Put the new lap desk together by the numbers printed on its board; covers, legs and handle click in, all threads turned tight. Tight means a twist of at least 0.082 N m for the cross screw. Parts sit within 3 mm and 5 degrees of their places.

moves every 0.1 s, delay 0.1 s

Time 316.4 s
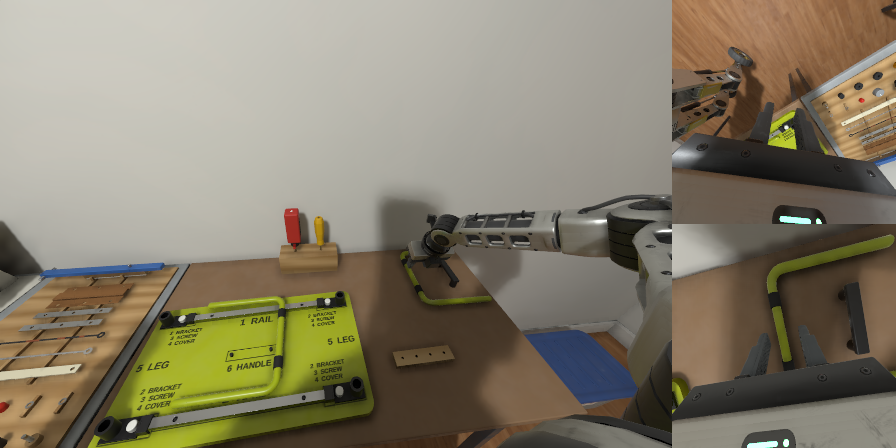C534 R564628380498591542599498510040e602543305 L384579237501600501425500567029e386530165 E475534

hold
R496513502499500502500
R494526503499500503500
R495530502
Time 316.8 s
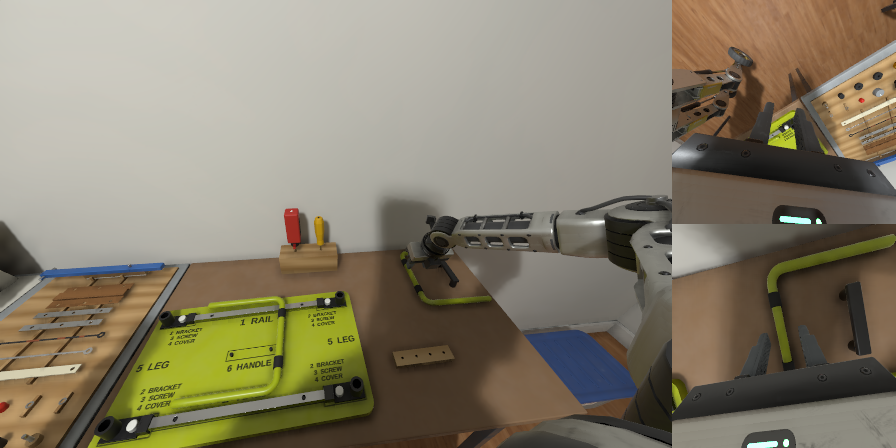C534 R564630381497591542599498510040e601544306 L384579237501600501425500567029e386530165 E475534

R498526500500500501500
R500516499
hold
hold
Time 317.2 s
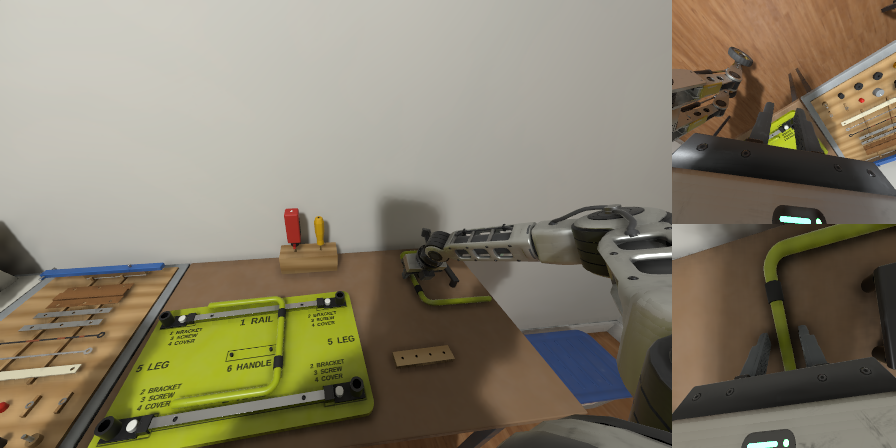C534 R563641381496591542599500510040e597548309 L384579237501600501425500567029e386530165 E475534

R500499500500500500460
hold
hold
hold
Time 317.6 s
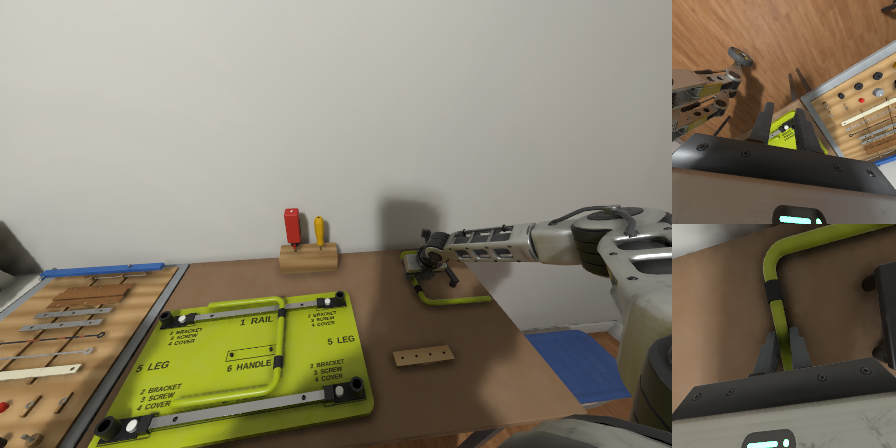C534 R563641381496591542599500510015e597548309 L384579237501600501425500567029e386530165 E474534

hold
hold
R500489500
R500477501
R500466501
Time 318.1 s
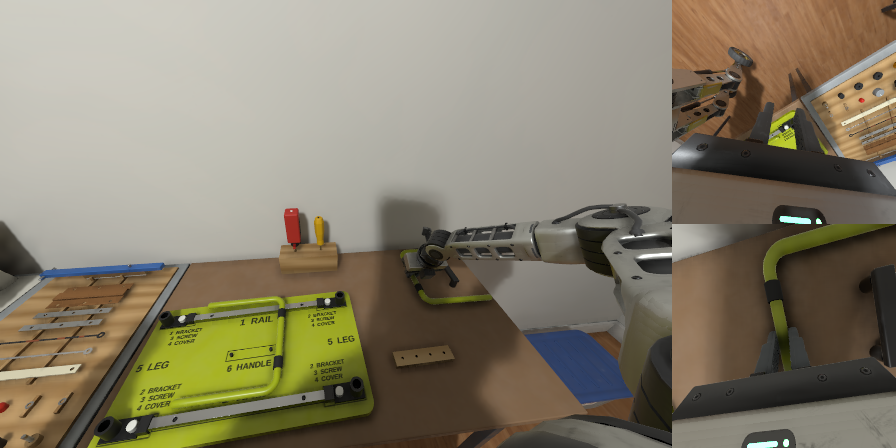C534 R563638381495591542599500510015e598548308 L384579237501600501425500567029e386530165 E475534

R500459500
R500456500
R500459500
R500468500
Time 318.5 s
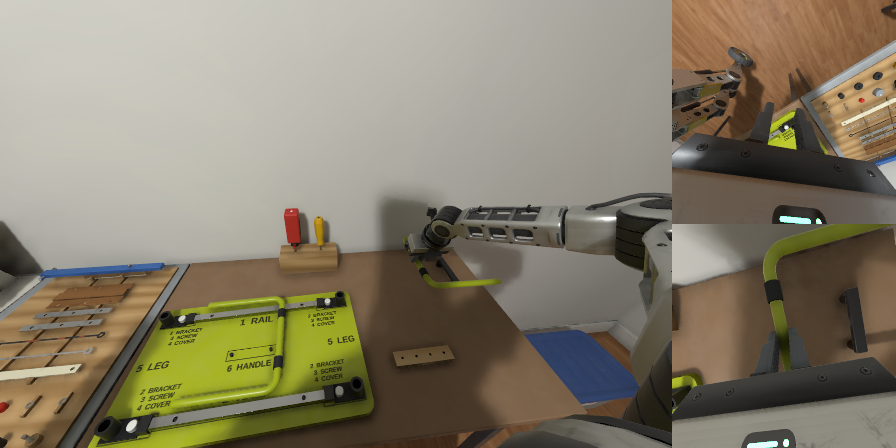C534 R563620381495591542599500510015e603542304 L384579237501600501425500567029e386530165 E474534

R500479500
R500489500
hold
hold
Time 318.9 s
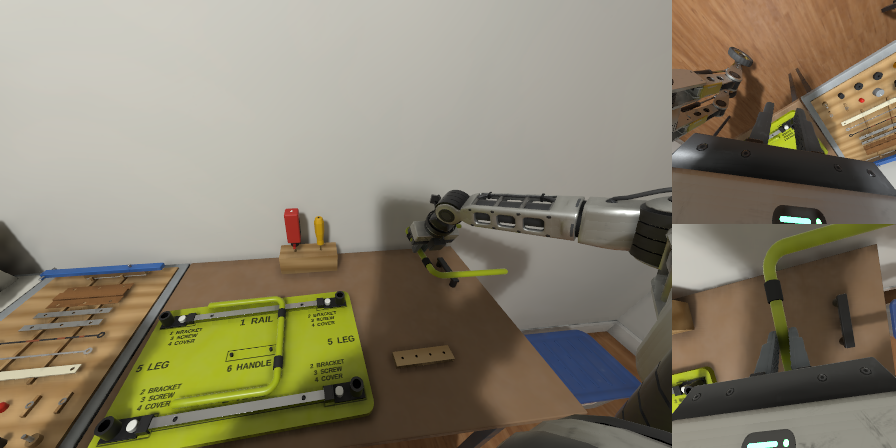C534 R563612381495591541599500510015e605540302 L384579237501600501425500567029e386530165 E475534

hold
B502500495
B506500482
B512500464
R501501501 L500501502 B518499450
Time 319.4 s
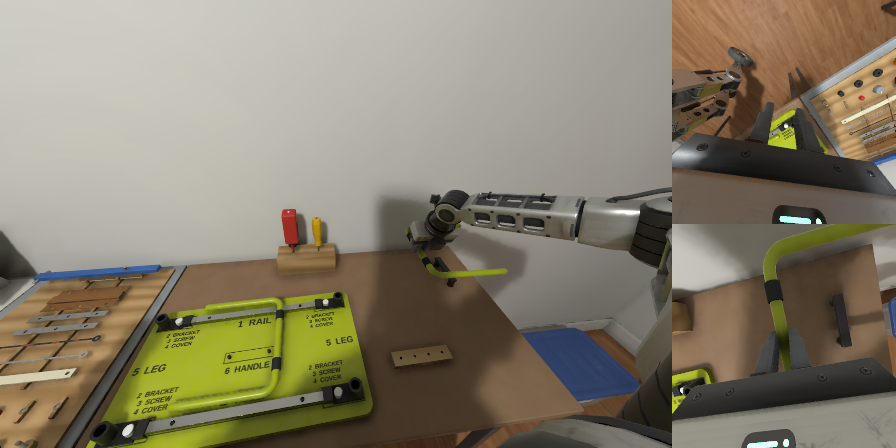C534 R563612381495591542599500510015e606540301 L384579237501600501425500567029e385530168 E475534

B521499443
R501500500 B520499444
B516499452
B510499468
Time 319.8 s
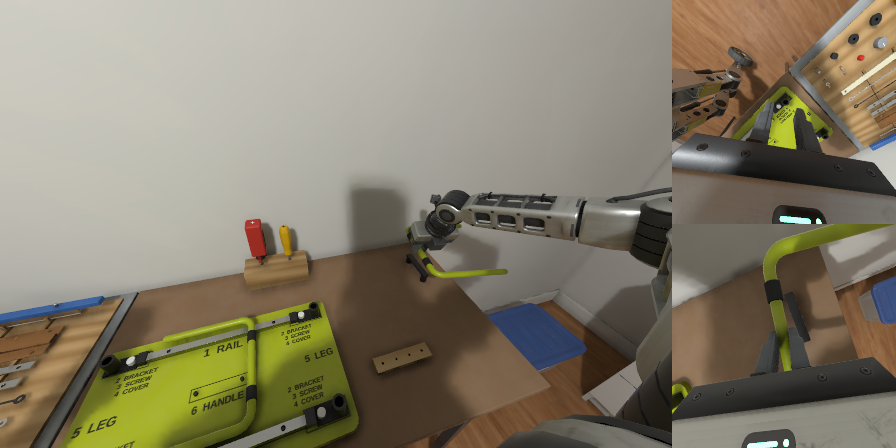C534 R563612381495591541599500510015e607540301 L384579238501600501425500567029e385530168 E475534

R499499500 B504500486
R498499500500500499500 L500500498
hold
hold
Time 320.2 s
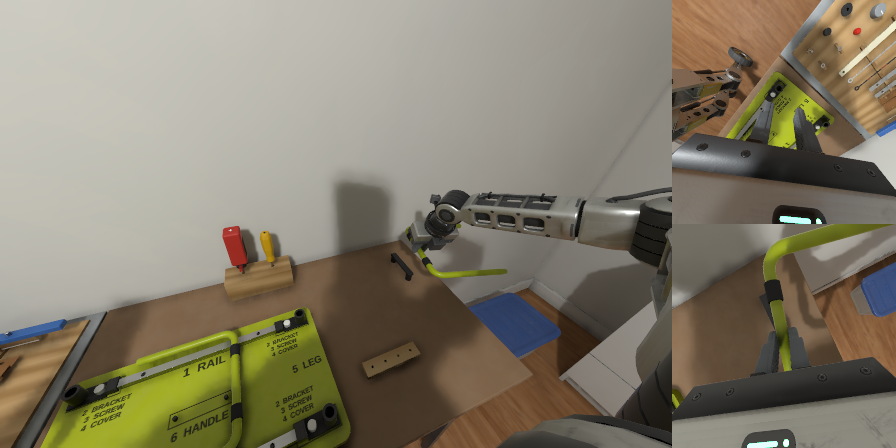C534 R563613381496591541599500510015e605540302 L384579237501600501425500567029e386530165 E474534

hold
hold
hold
R497488499500500501500
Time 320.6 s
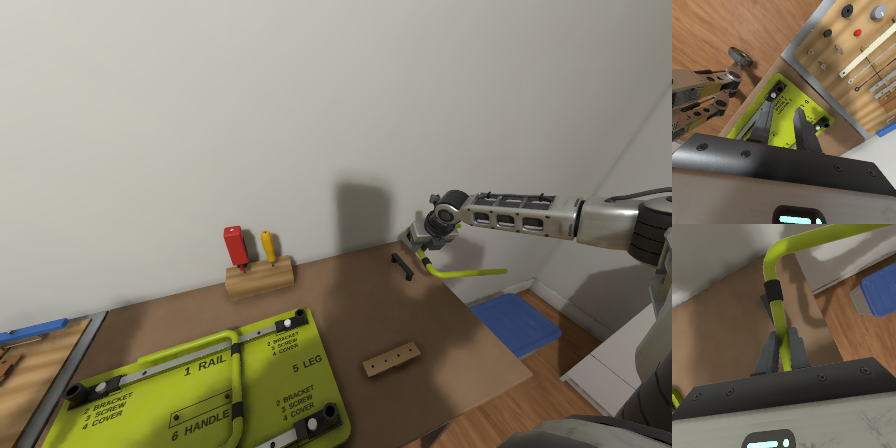C534 R563612381496591541599500510015e605540302 L384579237501600501425500567029e386530165 E474534

R491476497499499504500
R474470492497498510500
R457472488495498515500
R445477485494497517500
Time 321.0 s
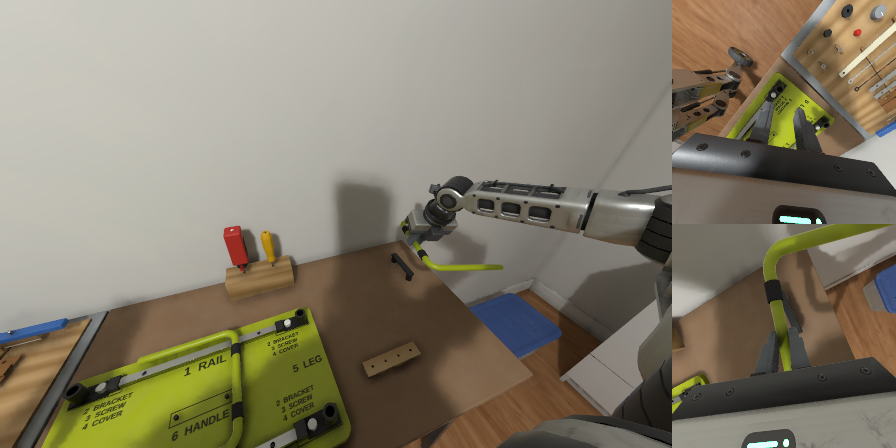C534 R552601378482591537598515512015e606538302 L384579237501600501425500567029e386530165 E474534

R439482482494497519500
R436485481494497520500
R436485481494496521500e490500511
R438484478494496522500
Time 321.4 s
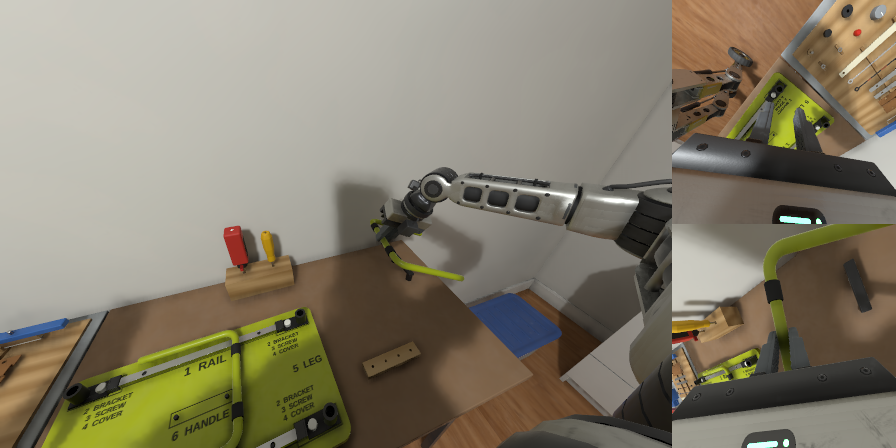C534 R528595371457586528590540513015e603539304 L384579237501600501425500567029e386530165 E474534

R441482472494497523500
R448481462493497525500
R457480454493496527500
R467480447494496528500
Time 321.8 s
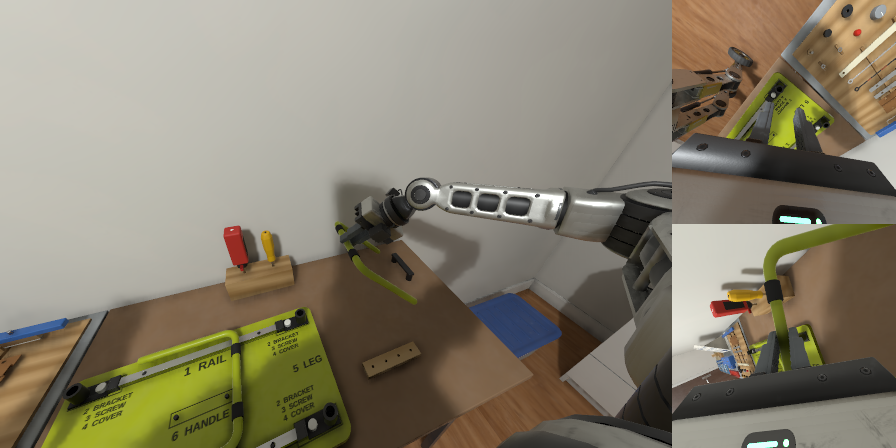C534 R503587356428567518569571512015e601540306 L384579237501600501425500567029e386530165 E475534

R475480443494497527500
R482483451495497523500
R487486461496498518500
R489488466496498516500
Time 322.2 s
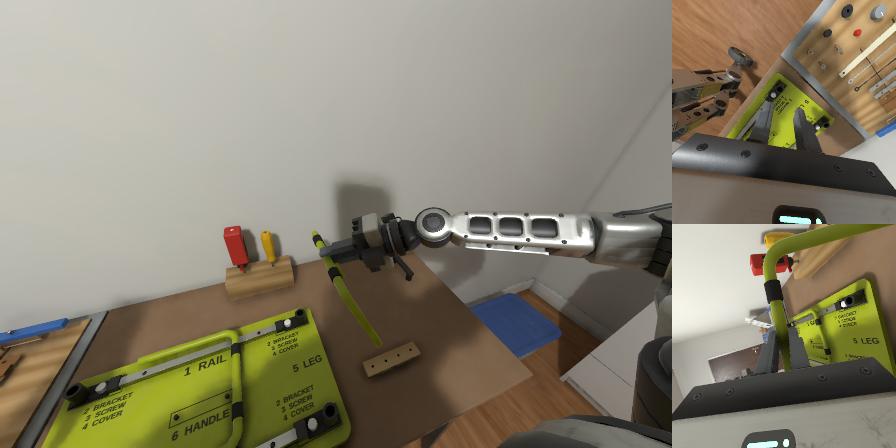C534 R492579333406534509535594507015e608544299 L384579237501600501425500567029e386530165 E474534

R491490470497498514500
R494494478498499511500
R494496482499499508500
R495496484499499507500
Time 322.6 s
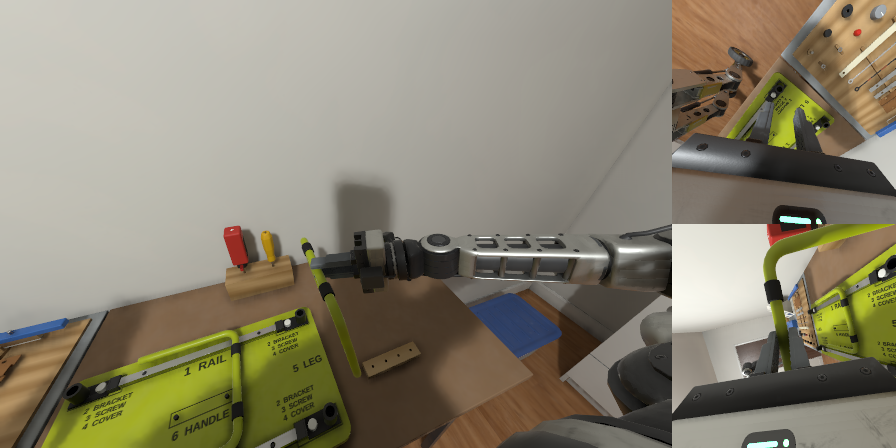C534 R489576323402519506519598504015e609547296 L384579237501600501425500567029e386530165 E475534

R495495485498499507500
R496496485498499508500
R495496485499499508500
R497503488499499507500
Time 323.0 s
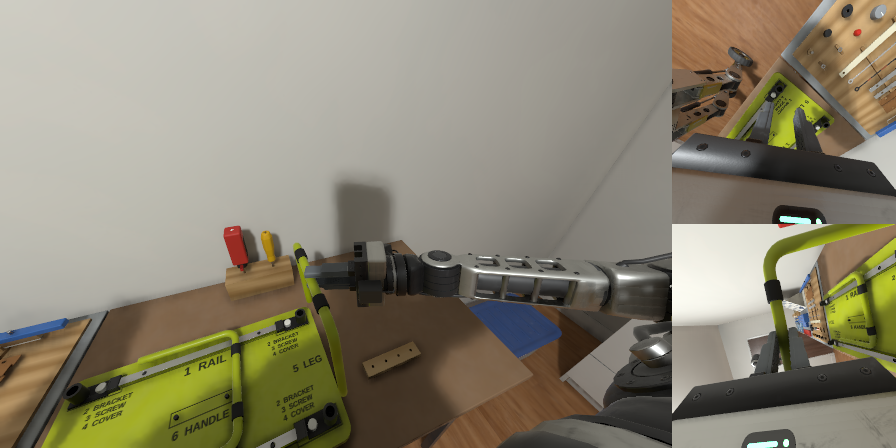C534 R487574316400508505508600502015e609556292 L384579237501600501425500567029e386530165 E475534

R498510490499499506500e497529484
R499510495e497522487
R499504498e498509495
Re500500500
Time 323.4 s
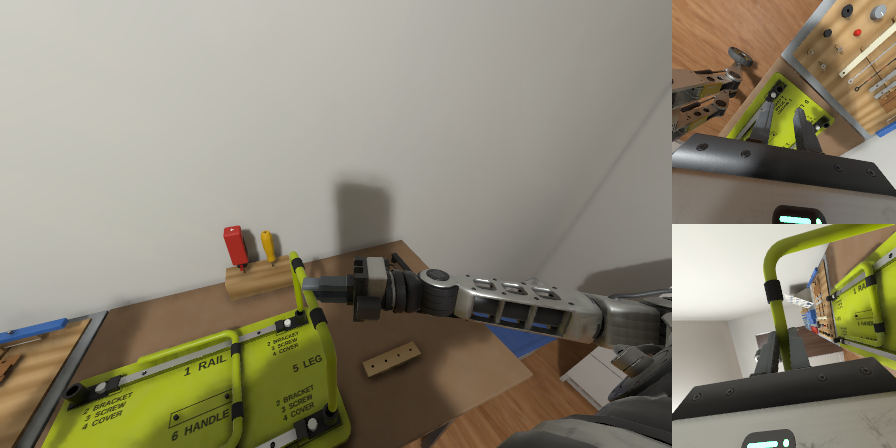C534 R486577313400502504502600501015e608567286 L384579237501600501425500567029e386530165 E474534

hold
hold
hold
R500500500500500501500
R501501499
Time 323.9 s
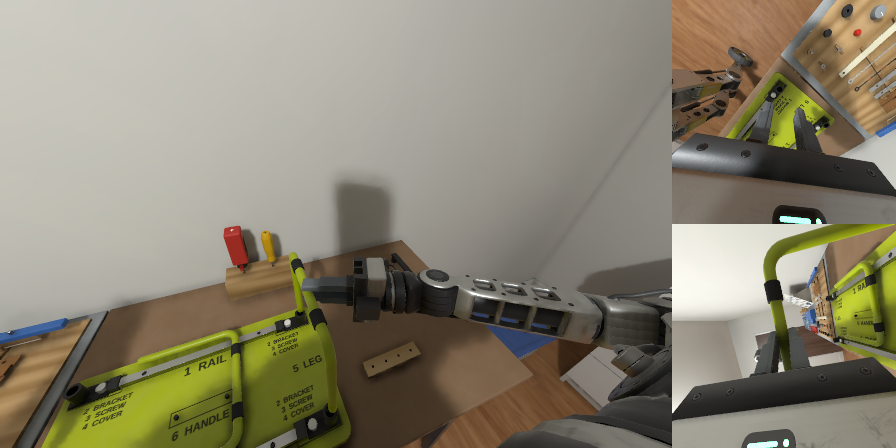C534 R486577313400502504502600501015e608567286 L384579237501600501425500567029e386530165 E474534

R501503499
R500504499
R500505499e498508495
R500506500e498509494
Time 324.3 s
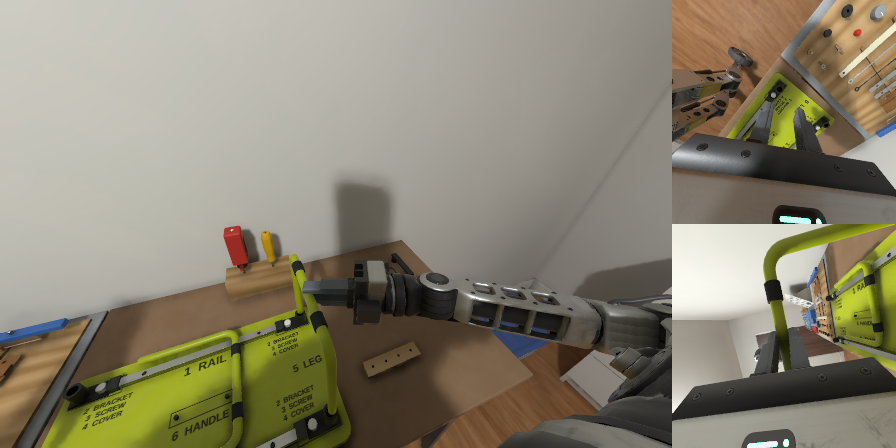C534 R486579312400501504501600501015e608570284 L384579237501600501425500567029e386530165 E474534

R500505500e498507495
R500505500e498506496
R500505500e499506496
R500507500500500500500e498507495
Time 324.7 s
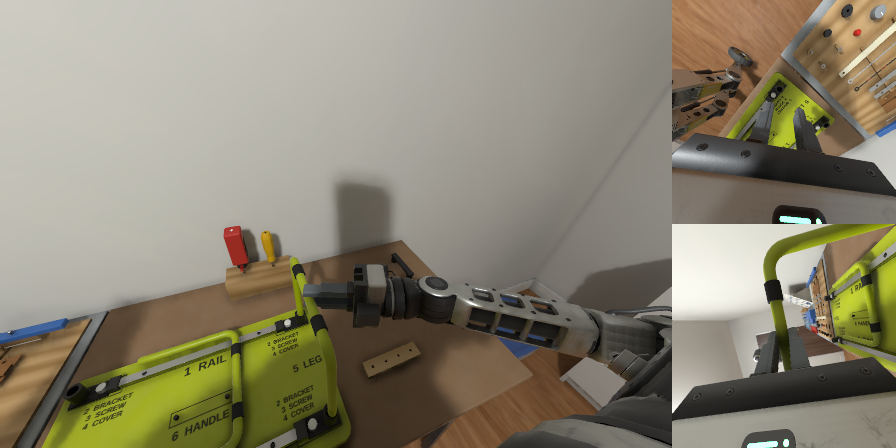C534 R486580312400501504501600500015e607572283 L384579237501600501425500567029e386530165 E474534

R500510500e498508494
R501512500e498508494
R501515500e499507494
R501517500e499506495
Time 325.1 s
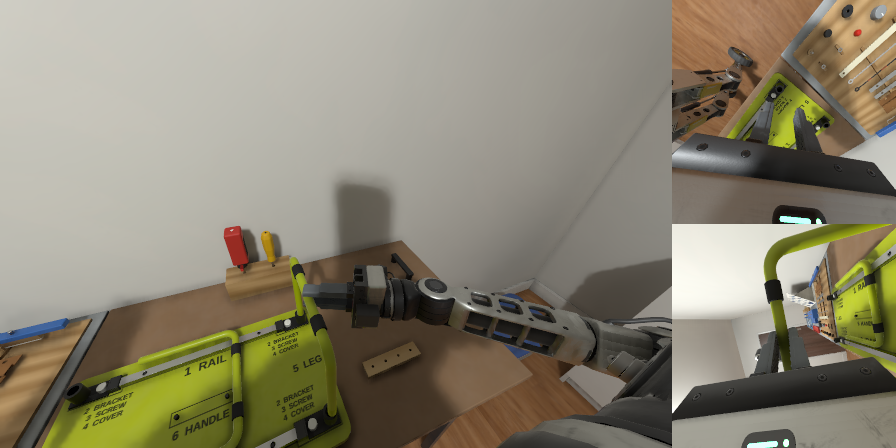C534 R486580313400498504498600500015e606575281 L384579238501600501425500567029e386530165 E474534

R502519500e499505495
R502522501e499505494
R500500501500500500500e501498502
Re502495504
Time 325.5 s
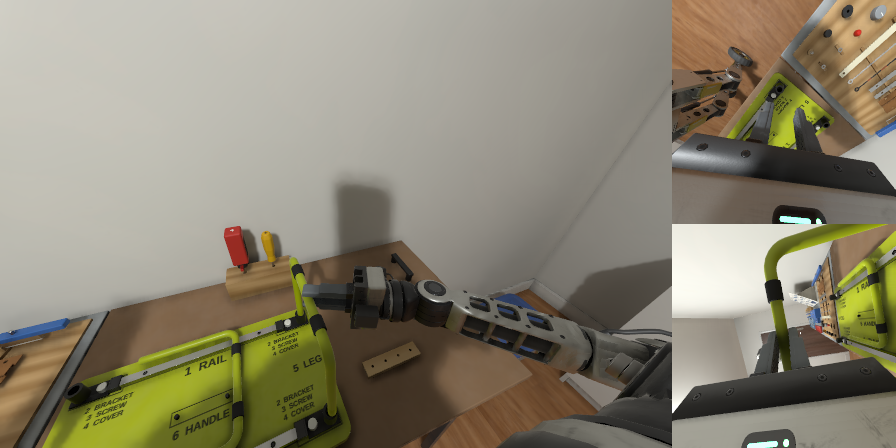C533 R486581313400496504496600500015e605578279 L384579238501600501425500567029e386530166 E474534

hold
hold
hold
L500501500
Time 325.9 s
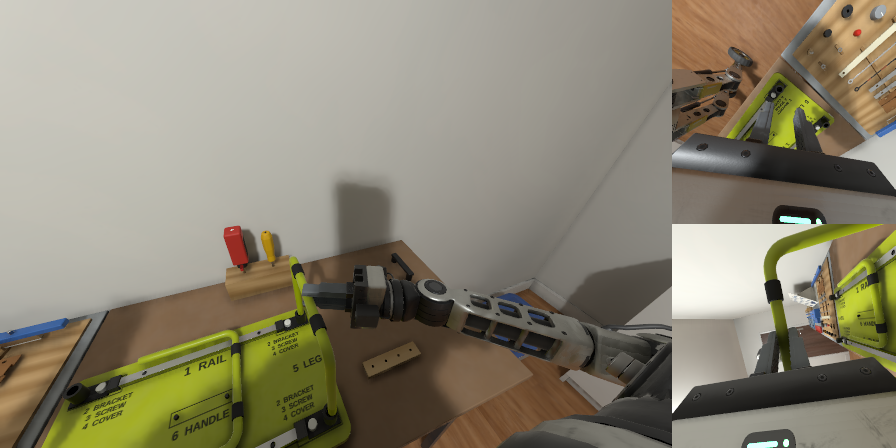C534 R486580312400497504497600500015e606577280 L384579237501600501425500567029e386530165 E474534

R500499500 L500501500
R500493500e501498501
R500489500e501498502
R500492500e501499501
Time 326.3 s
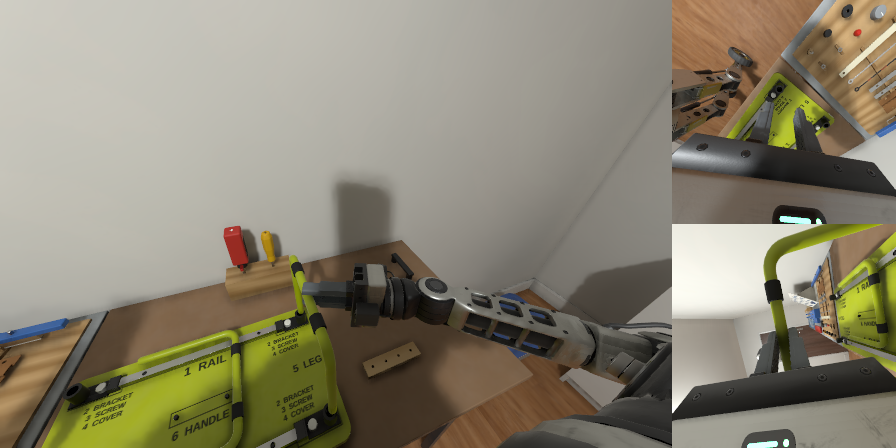C534 R486578312400497504497600500015e606576280 L384579237501600501425500567029e386530165 E474534

hold
hold
hold
R499501499499498498500
R499502498499496496500e501493508
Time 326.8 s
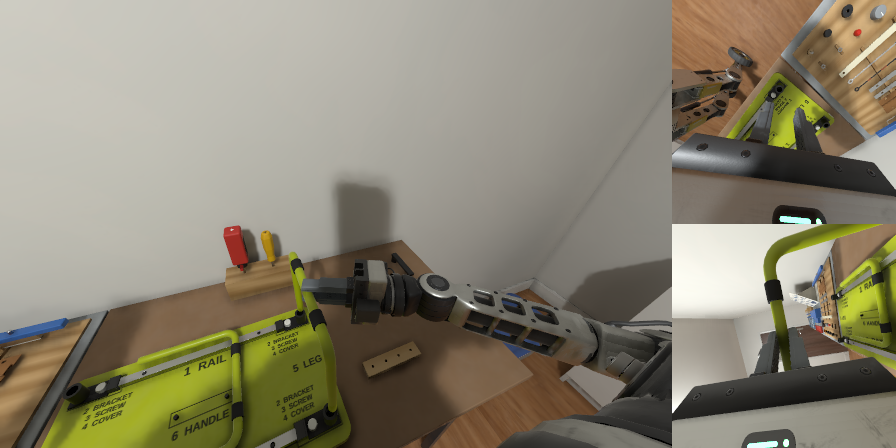C534 R486577312400497504497600500015e606576280 L384579237501600501425500567029e386530165 E474534

hold
hold
hold
R500500500
R501501500
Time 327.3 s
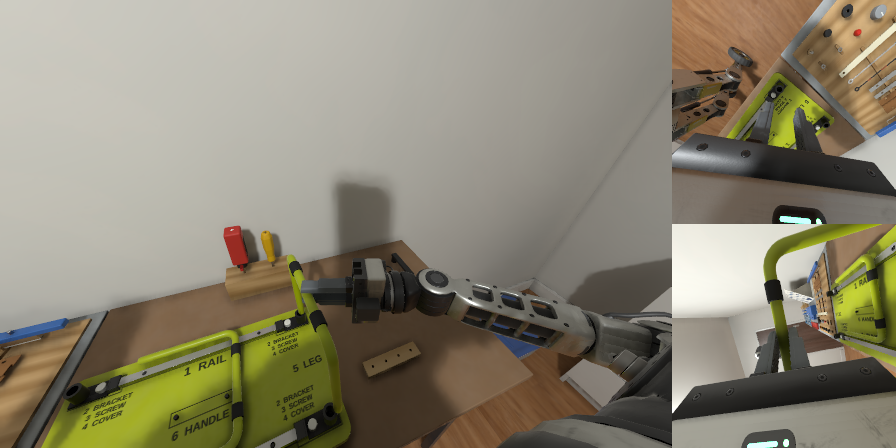C534 R486578312400501500501600499015e606574282 L384579237501600501425500567029e386530165 E474534

R501502500
R501504500
R500505500
R500506500
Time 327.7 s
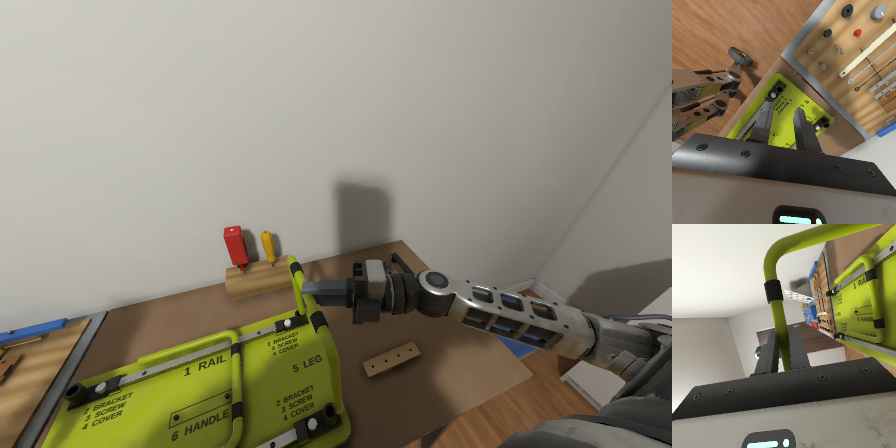C534 R486579312400501500501600499015e606575281 L384579237501600501425500567029e386530165 E474534

R500506500
R500506501
R500507501499501500500
R500510501
